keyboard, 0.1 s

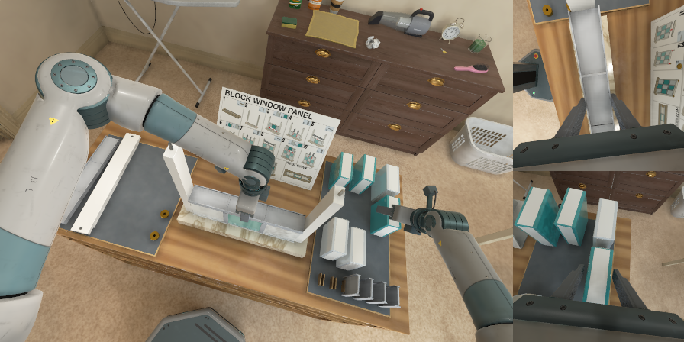R 548 774 288, 12 89 44, 97 0 -25, 67. L 43 711 262, 0 100 0, 25 0 97, 57. Base. Camera 878, 9 87 48, 100 -10 0

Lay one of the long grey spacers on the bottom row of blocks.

R> d1 x40 L> z10
